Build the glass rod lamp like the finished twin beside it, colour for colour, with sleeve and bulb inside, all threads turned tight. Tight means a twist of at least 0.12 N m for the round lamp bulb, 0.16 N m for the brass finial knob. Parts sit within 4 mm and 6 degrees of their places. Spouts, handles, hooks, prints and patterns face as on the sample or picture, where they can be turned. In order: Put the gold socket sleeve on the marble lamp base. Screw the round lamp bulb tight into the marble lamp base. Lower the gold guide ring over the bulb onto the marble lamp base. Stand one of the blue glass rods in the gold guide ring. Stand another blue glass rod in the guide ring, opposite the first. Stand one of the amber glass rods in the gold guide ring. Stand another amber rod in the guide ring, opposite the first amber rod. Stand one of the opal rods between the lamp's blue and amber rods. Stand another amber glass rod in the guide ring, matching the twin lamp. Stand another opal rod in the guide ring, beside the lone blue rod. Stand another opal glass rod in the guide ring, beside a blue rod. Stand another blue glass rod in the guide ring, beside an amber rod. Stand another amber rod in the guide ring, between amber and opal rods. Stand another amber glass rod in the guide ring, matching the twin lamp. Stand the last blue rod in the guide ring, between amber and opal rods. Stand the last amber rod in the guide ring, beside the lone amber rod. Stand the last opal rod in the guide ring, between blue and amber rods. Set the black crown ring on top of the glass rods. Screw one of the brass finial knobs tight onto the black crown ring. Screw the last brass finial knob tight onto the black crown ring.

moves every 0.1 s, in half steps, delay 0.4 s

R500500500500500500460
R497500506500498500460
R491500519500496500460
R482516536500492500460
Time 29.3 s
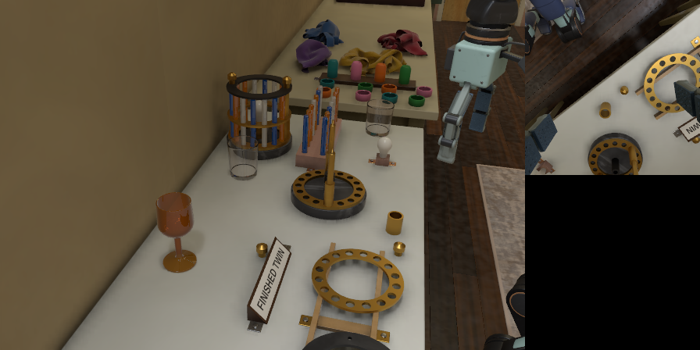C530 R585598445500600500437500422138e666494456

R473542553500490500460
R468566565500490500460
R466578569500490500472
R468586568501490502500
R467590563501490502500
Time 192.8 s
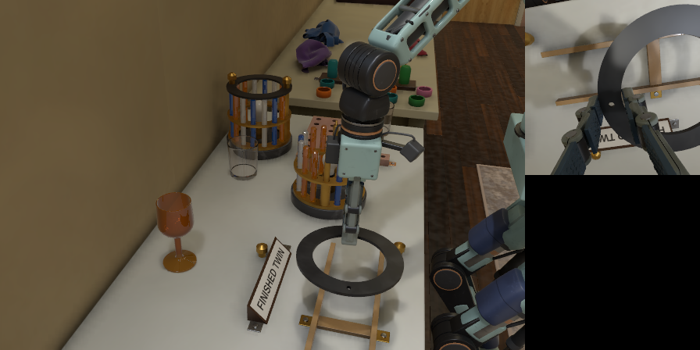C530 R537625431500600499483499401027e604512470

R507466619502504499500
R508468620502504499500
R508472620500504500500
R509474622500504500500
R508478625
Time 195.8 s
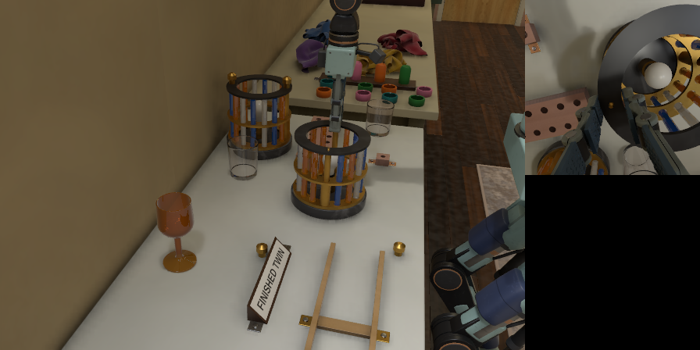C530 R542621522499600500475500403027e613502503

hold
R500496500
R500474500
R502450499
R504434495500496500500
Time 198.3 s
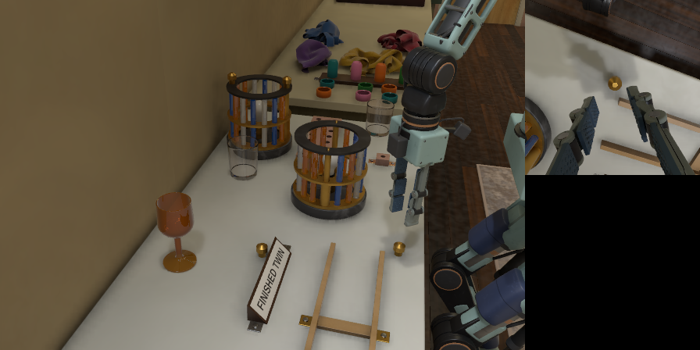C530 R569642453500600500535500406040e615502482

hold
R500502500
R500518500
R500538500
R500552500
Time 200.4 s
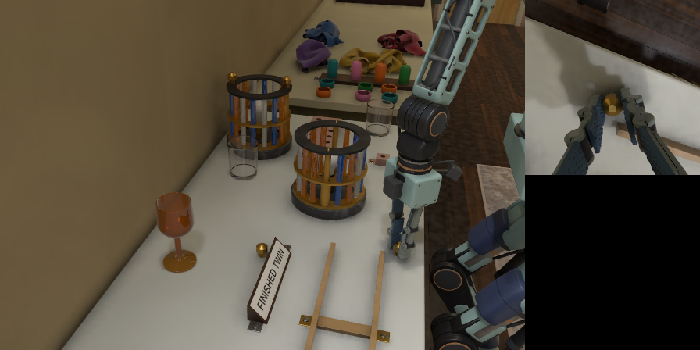C530 R569659453500600500535500406022e603511476

R498462501500496500500
R498440504500486500500
R498424508500472500500
R496420516500460500500
R492422526501452497500
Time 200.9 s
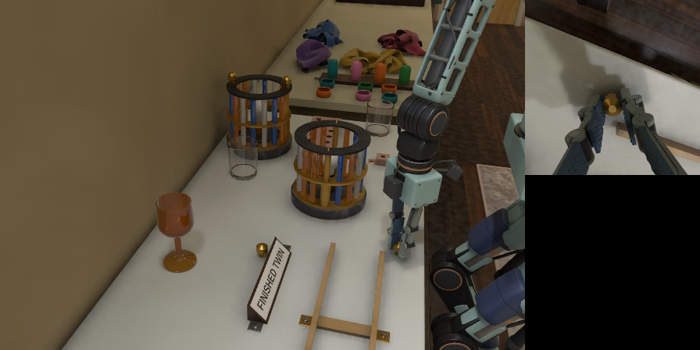C530 R569655453500600500537500407022e605508478

R487428533501448497500
R482430541500442500500
R482434548500438500500
R482438552502438499500
R479444556502436499500
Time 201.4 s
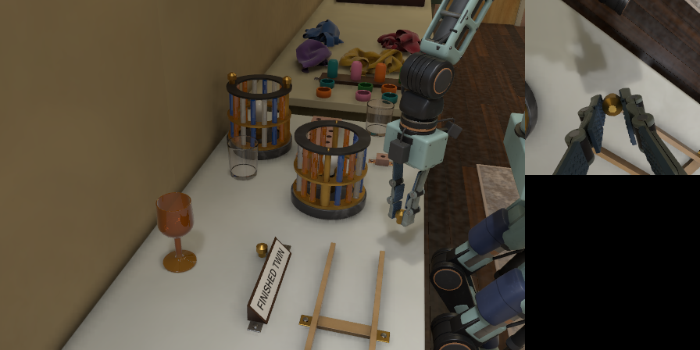C530 R567635458500600499569499427022e618499489

R477446560500432500500
R476450562500430500500
R476454565500430500500
R475460568500430500500
R473464569503430501500
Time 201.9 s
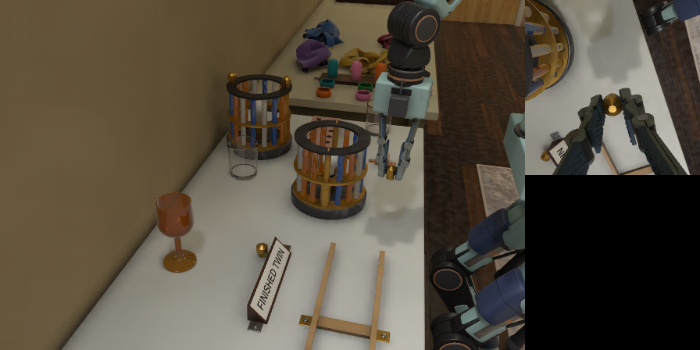C530 R562619471500600499596500473022e628495497

R473466569503432501500
R474470571500432500500
R473474576500434500500
R471480577501436502500
R471486577501440502500
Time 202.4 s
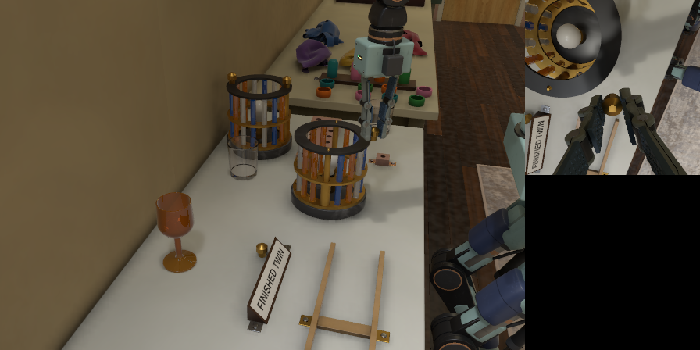C530 R554606492500600499590500543022e631494502

R472492579503444501500
R472508572502448499500
R476526562500452500500
R484538544501464502500
R493540520501478502500
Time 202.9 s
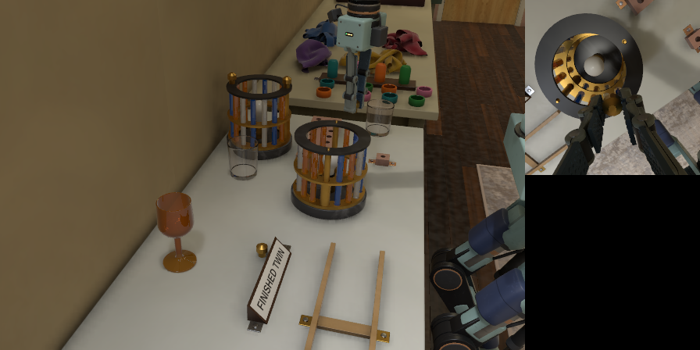C530 R546602513500600499552501586022e627496509

R498530504501488502500
hold
hold
hold
hold
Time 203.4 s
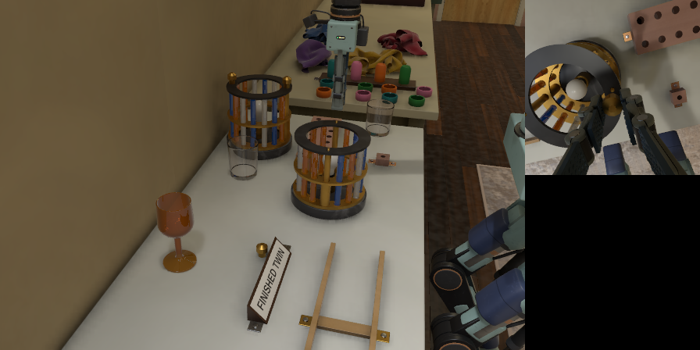C530 R542610523500600499526501597022e621500517

R500512500
R499522498
R499522498
R500514500
R502512499
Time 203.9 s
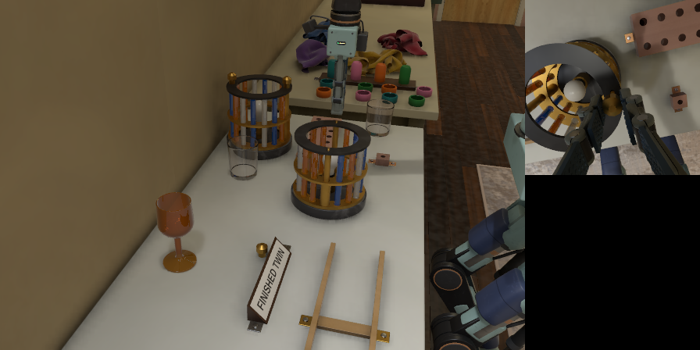C530 R542611523500600499525501597022e621500517

R500510500
R500506500
hold
hold
R500504500500548500500
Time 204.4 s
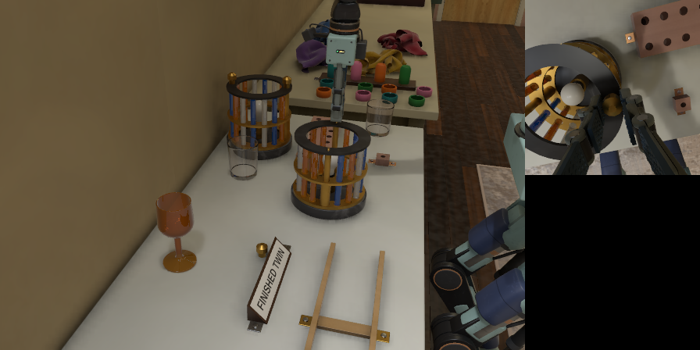C530 R542615523500600499525501597022e619501518

R499504498500594500500
R499504498500612500500
R499504498500614500500
R499504498500616500500
R499504498500616500500
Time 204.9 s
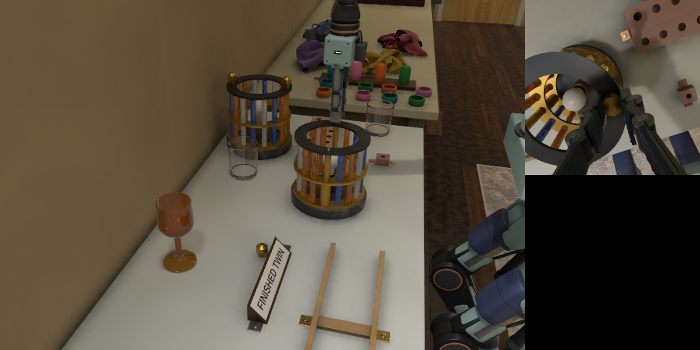C530 R542615523500600499556501583022e618501516

R499502498500614500500
R499502498500614500500
R499502498500614500500e492500475
R499502498500616500500
R499502498500616500500
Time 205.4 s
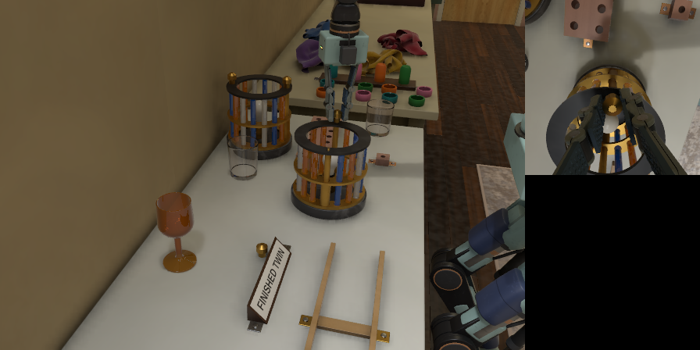C530 R542616523500600500600500492022e617501510

R499502498500614500500
R499500498500614500500
R499500498500614500500
R499500498500612500500
R497498499500614500500
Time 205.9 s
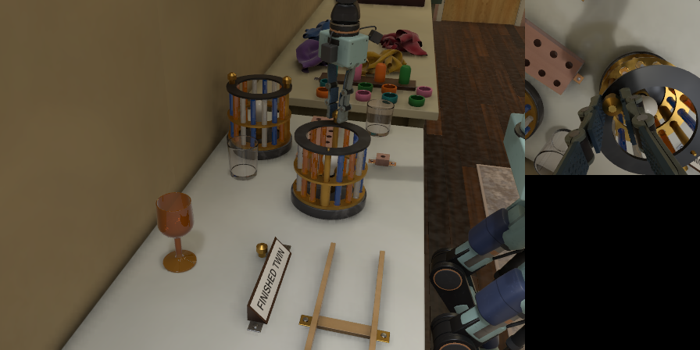C530 R542616523500600500531500405022e616500505

R497498499500612500500
R497496499500612500500
R497496499500612500500
R497496499500612500500
R498494501500614500500
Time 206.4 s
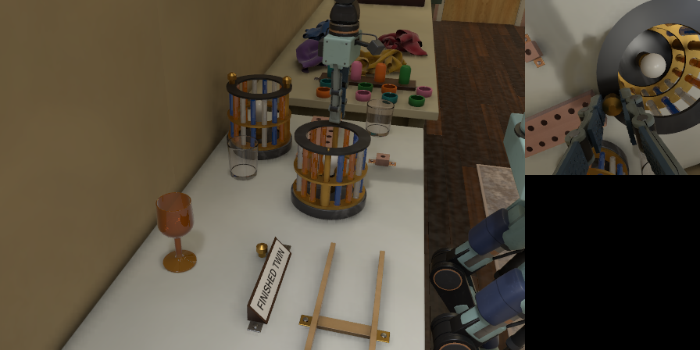C530 R542616523500600500440500420022e615501500

R498494501500614500500
R500494500500614500500
R500494500500606500500
R500494500500564500500
R500494500500522500500
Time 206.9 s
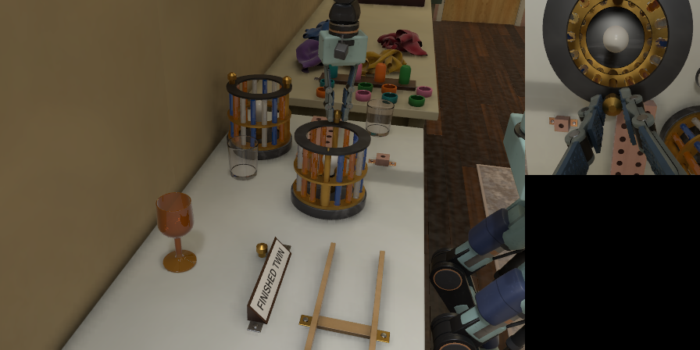C530 R542616523500600499403501525022e613501495

R498494501500504500500
hold
R500494500500500500512
hold
hold
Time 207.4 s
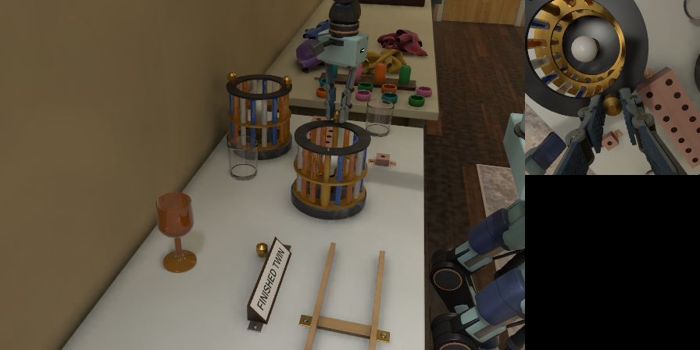C530 R542616523500600499420501560022e612502493

hold
R500504500500492500500
R502502499500452500500
R502502499500410500500
R500502500500392500500
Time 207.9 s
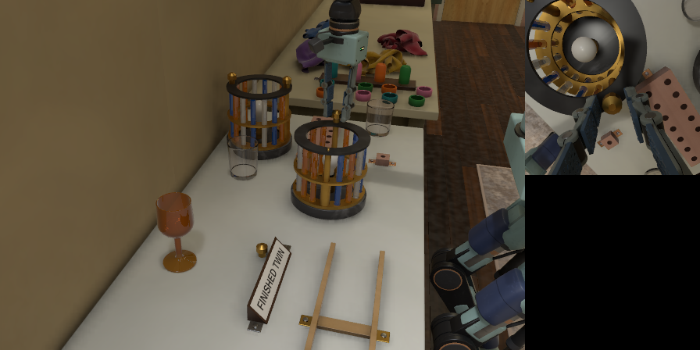C530 R542615523500600499420500560034e613502493

R500502500500388500500
R500502500500386500500
R500502500500388500500
R500502500500388500500
R500500500500388500500
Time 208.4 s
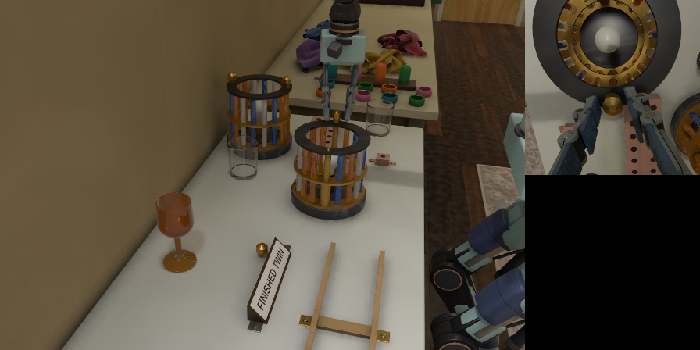C530 R542615522500600499401500487034e614501497

R500500500500388500500
R500500500500388500500e503500510
R500500500500388500500
R500500500500386500500
R501500502500386500500
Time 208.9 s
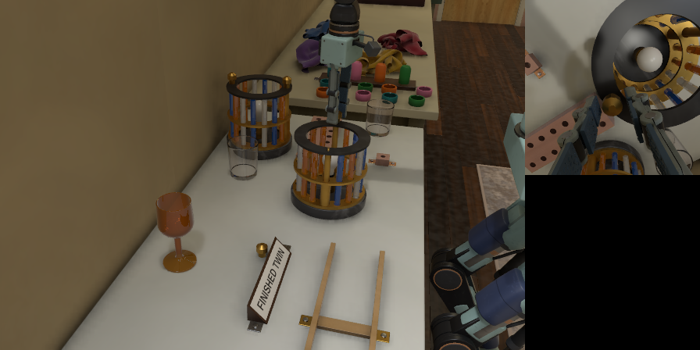C530 R542616522500600500463500407034e615501502

R500500500500386500500
R500500500500388500500
R500500500500388500500
R500500500500386500500
R500500500500386500500
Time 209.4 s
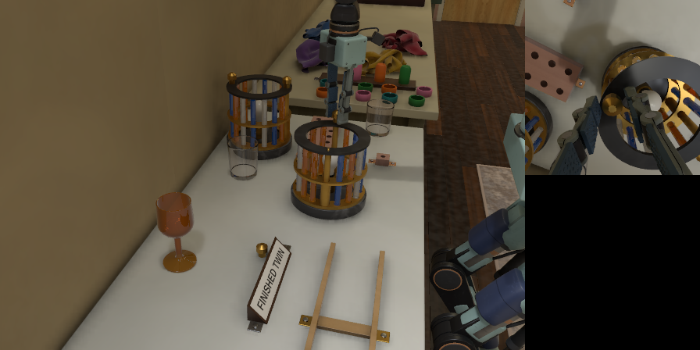C530 R542616522500600499571500430034e616501506

R500500500500388500500
R500500500500386500500
R500500500500388500500
R500500500500388500500
R500500500500386500500
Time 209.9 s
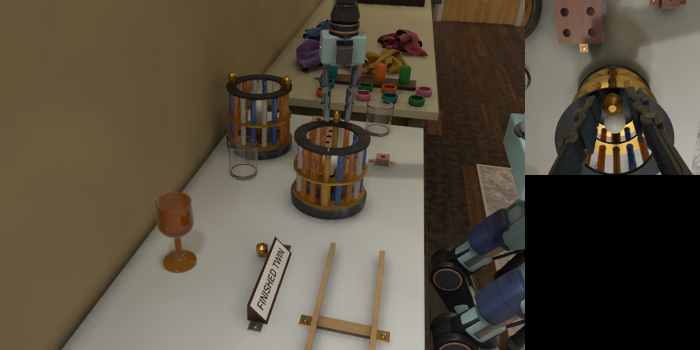C530 R542616523500600499596500528034e617501511

R500500500500394500500
R500500500500436500500
R500500500500478500500
hold
hold
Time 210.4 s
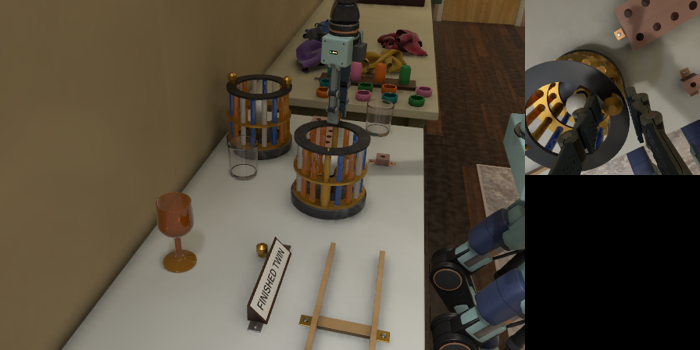C530 R542616523500600499528500596034e618502517

R500500500500500500486
hold
hold
hold
R500500500500508500500
R500500500500548500500
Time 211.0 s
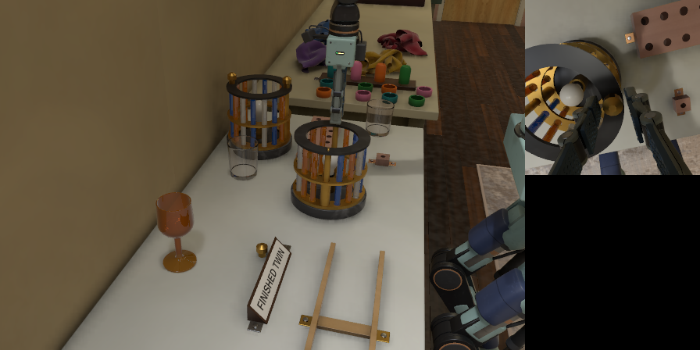C530 R542616523500600500524500597023e619502517

R500500500500590500496
R500500500500608500500
R500500500500612500500
R500500500500612500500
R500500500500614500500
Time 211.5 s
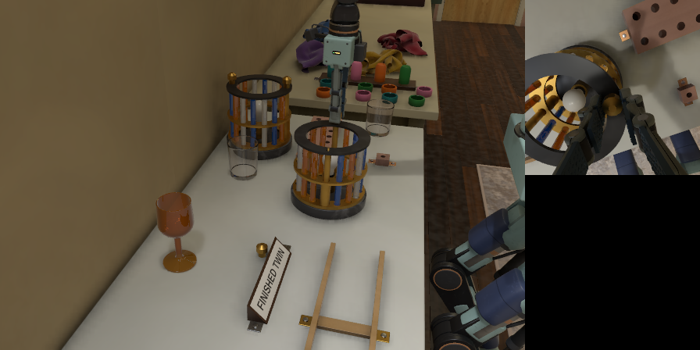C530 R542616523500600499565501576022e618501515

R500500500500612500500
R500500500500614500500
R500500500500614500500
R500500500500612500500
R502500499500612500500
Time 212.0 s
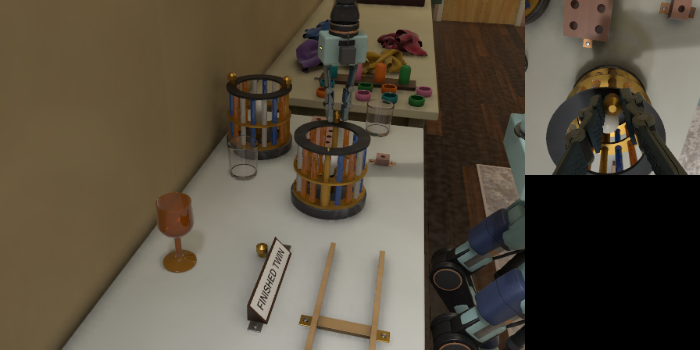C530 R542616523500600499598500481022e617501510

R502500499500612500500
R502500499500614500500
R502500499500614500500
R502500499500612500500e493500476
R502500499500614500500
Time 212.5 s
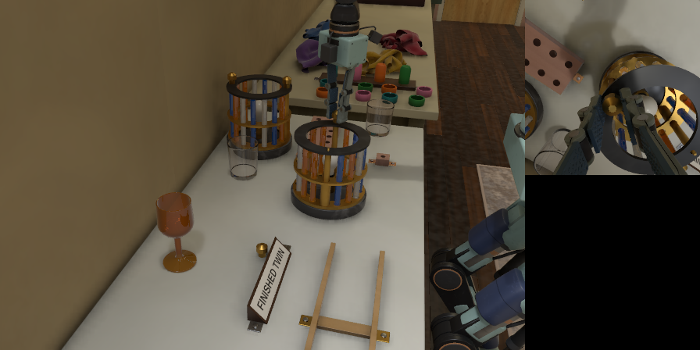C530 R542616523500600499541499409022e616501506

R502500499500612500500
R502500499500612500500
R502500499500612500500
R502500499500614500500
R502500499500612500500
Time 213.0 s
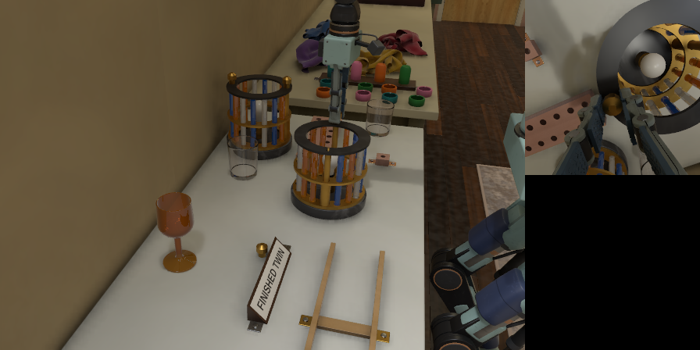C530 R542616523500600500432500427022e615501500

R502500499500614500500
R502500499500612500500
R500500500500604500500
R500500500500566500500
hold
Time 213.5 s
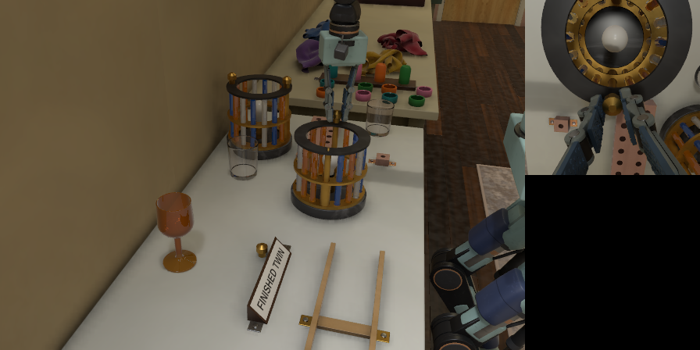C530 R542616523500600500401500514022e613501495

hold
R500500500500500500500
hold
R500500500500500500511
hold
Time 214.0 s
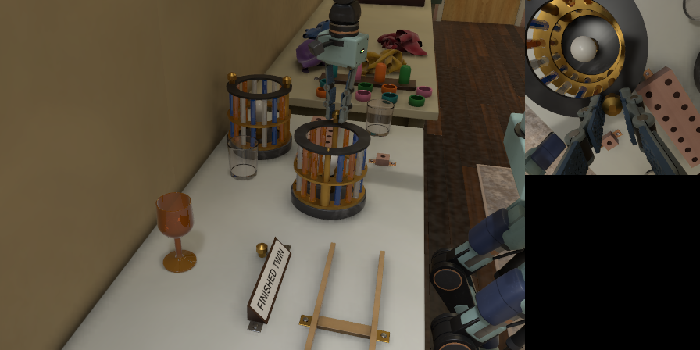C530 R542616523500600500420500560022e612502492

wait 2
R500500500500492500500
R500500500500452500500
R500500500500410500500
R501500502500392500500
R500500500500388500500
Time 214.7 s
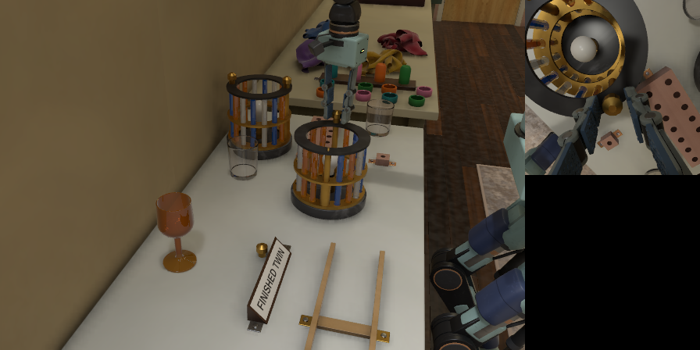C530 R542616523500600500420500560033e612502492

R500500500500386500500
R500500500500386500500
R500500500499386498500
R500500500499388498500
R500500500500386500500
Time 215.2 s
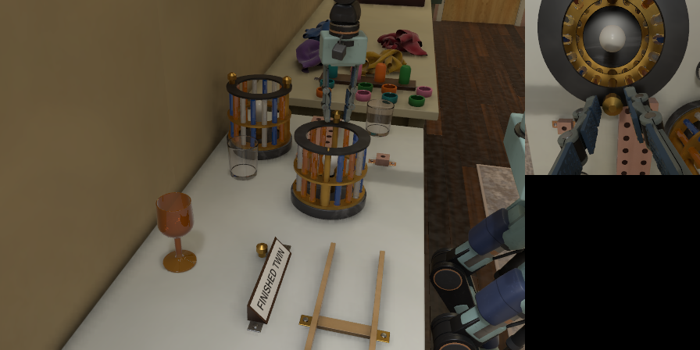C530 R542616523500600500403500477033e614501498

R500500500500388500500
R500500500500388500500
R500500500500388500500
R500498500500388500500
R500500500500386500500
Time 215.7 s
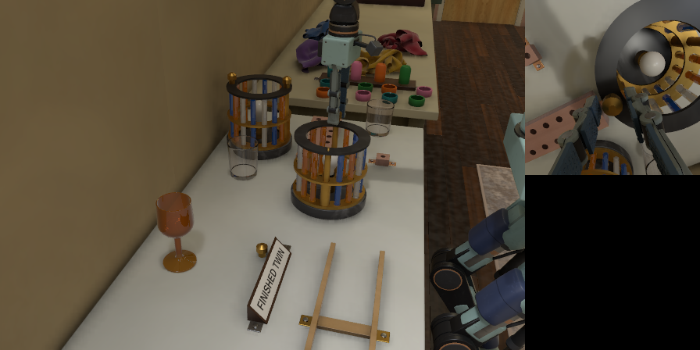C530 R542616522500600500483500401033e615501503

R500500500500388500500
R500500500500388500500e503500512
R500500500500386500500
R500500500500386500500
R501500502500386500500
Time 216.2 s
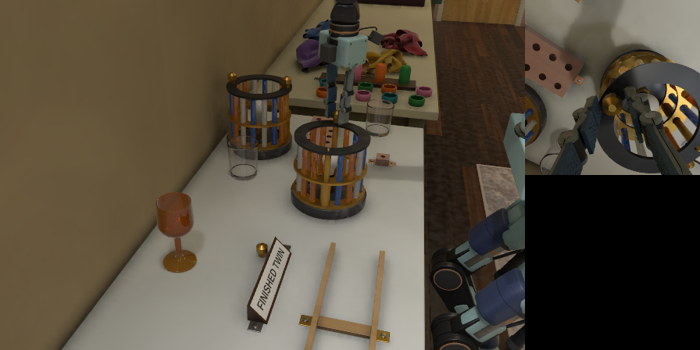C530 R542616522500600500578500437033e617500508

R500500500500388500500
R500500500500388500500
R500500500500388500500
R500500500500388500500
R500502500500394500500
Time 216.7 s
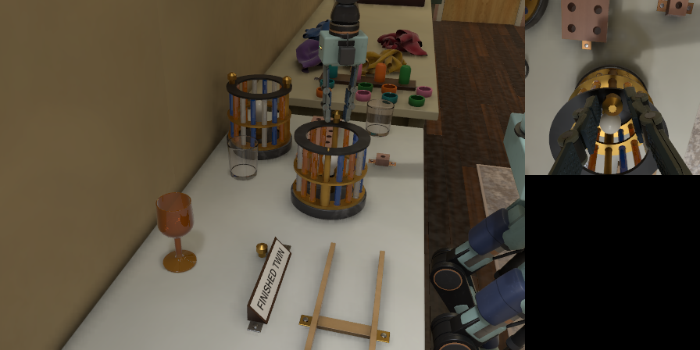C530 R542616523500600500596500528033e618501512

R500500500500436500500
R500500500500478500500
hold
R500500500500500500500
hold
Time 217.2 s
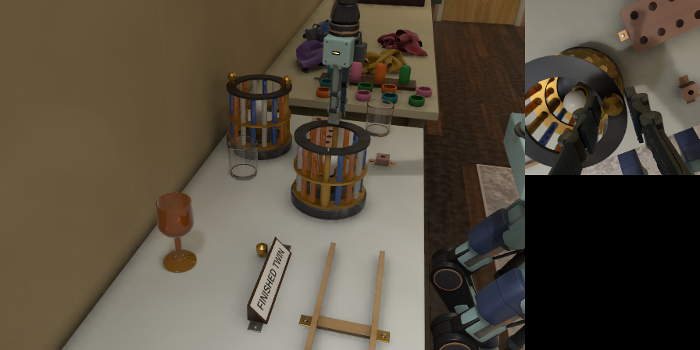C530 R542616523500600499526501597033e619501517

R500500500500500500486
R500500500
hold
hold
R500500500500508500500
R500500500500548500500
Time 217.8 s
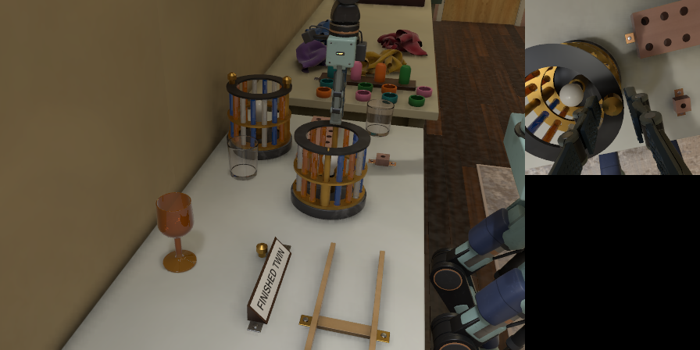C530 R542616523500600499525501597023e619501517

R500500500500590500496
R500500500500608500500
R500500500500612500500
R500500500500614500500
R500500500500612500500
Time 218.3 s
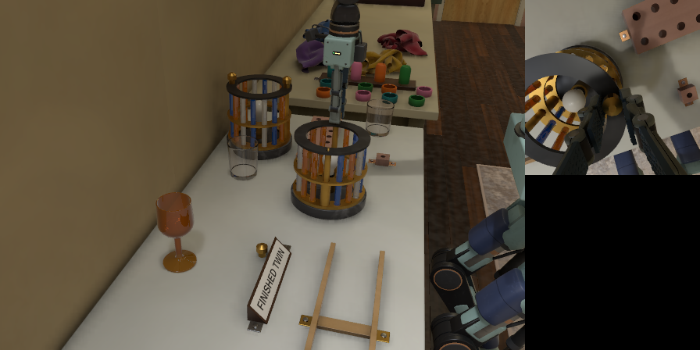C530 R542616523500600499556501583022e618501516

R502500499500612500500
R502500499500614500500
R502500499500614500500
R502500499500612500500
R502500499500612500500
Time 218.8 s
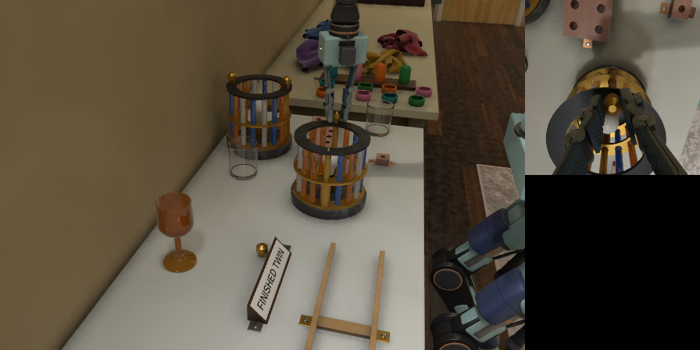C530 R542616523500600500600500492022e617501510

R502500499500614500500
R502500499500612500500
R502500499500612500500e495502475
R502500499500614500500
R502500499500612500500
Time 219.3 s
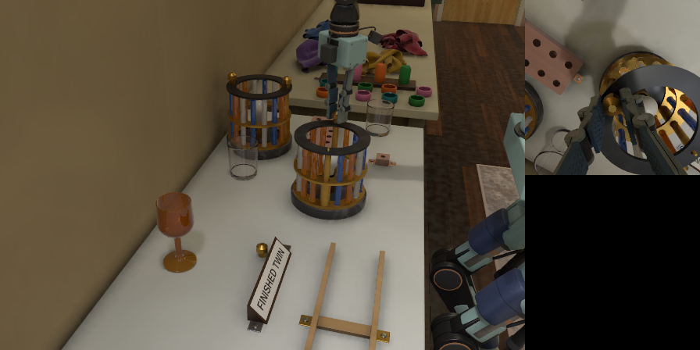C530 R542616523500600499531499405022e616500506

R502500499500614500500
R502500499500612500500
R502500499500612500500
R500500500500614500500
R500500500500612500500
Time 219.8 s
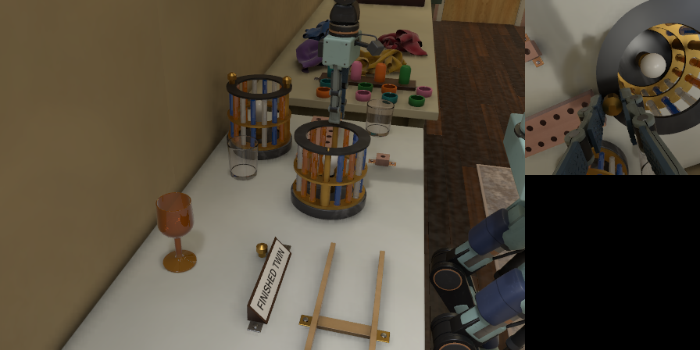C530 R542616523500600499432500427022e615501500

R500500500500612500500
R500500500500614500500
R500500500500604500500
R500500500500566500500
R500500500500524500500
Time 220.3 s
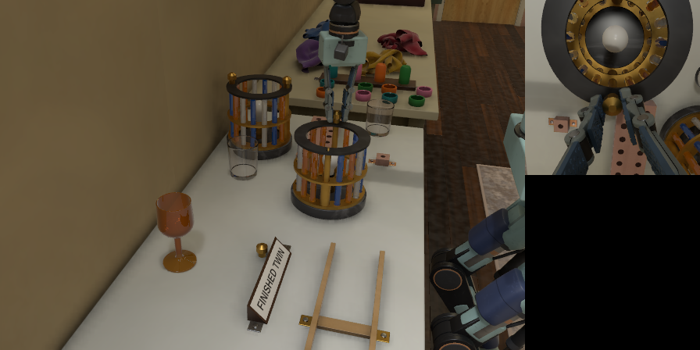C530 R542616523500600500403500524022e613502495

hold
hold
R500500500500500500511
hold
hold
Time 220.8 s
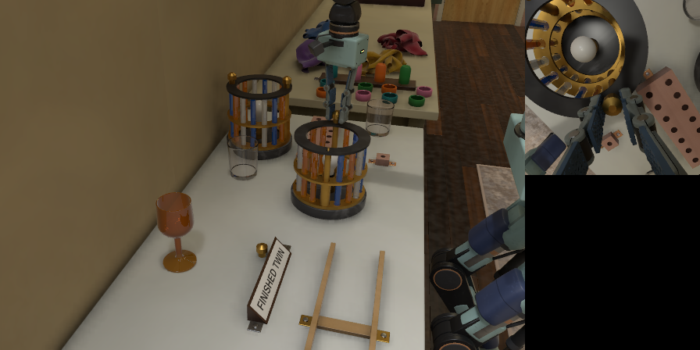C530 R542616523500600500420500560022e612502492

hold
R500500500500474500500
R500500500500428500500
R500500500500398500500
R500500500500390500500
R500500500500388500500
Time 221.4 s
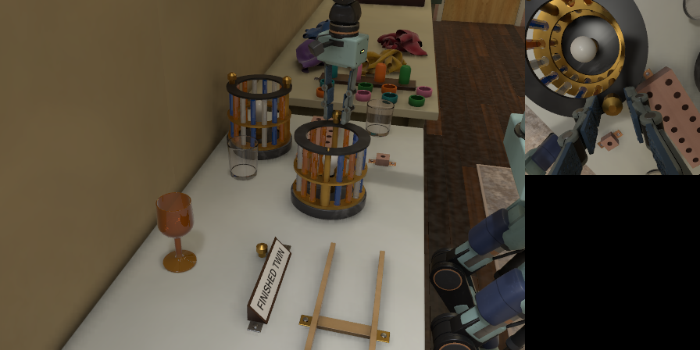C530 R542616523500600500416500554033e612502493

R500500500500386500500
R500500500500386500500
R500500500500388500500
R500500500500388500500
R500500500500386500500
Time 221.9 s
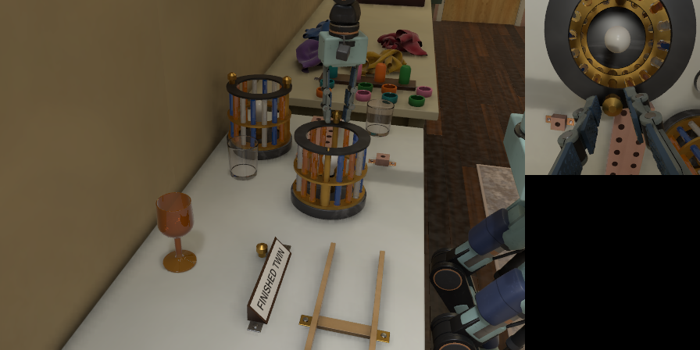C530 R542616523500600500406500467033e614501498

R500498500500388500500
R500498500500388500500
R500500500500386500500
R500502500500388500500
R500500500500388500500
